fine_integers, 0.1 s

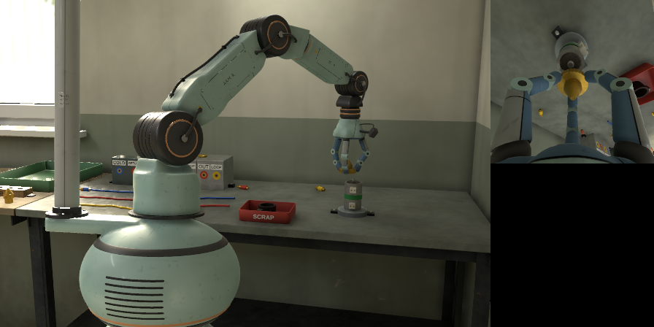R 455 -406 140, 1 1 -100, -29 96 0, 41, tips 0 -27 146, 25 14 146, -25 15 146. Base. Camera -1098 -354 422, 97 16 -17, 17 -99 0
45537,-40583,14005,-4577,31012,70,4065,0,-2733,14599,2504,1448,14632,-2459,1483,14620,0,0,0

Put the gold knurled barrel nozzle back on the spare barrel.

44389,-42197,13104,-5117,30928,72,2618,0,134,13164,-849,-562,12478,895,-533,12353,-18,26,-1
